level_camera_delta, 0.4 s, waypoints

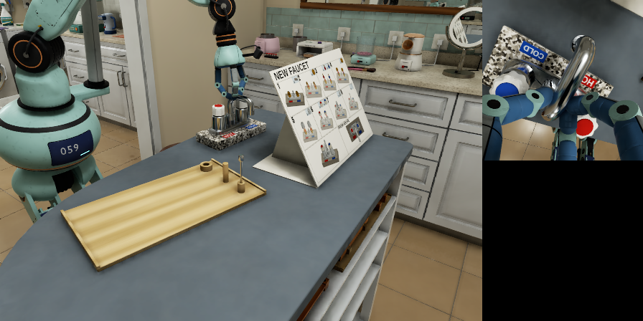R -20 313 1065, 14 98 -14, -69 0 -72, 11, tips 0 -19 146, 6 9 142, -4 9 141. Camera 1292, 0 45 89, 100 0 0

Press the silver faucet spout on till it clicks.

R501501502500500500508t500531481i477481479m522480479
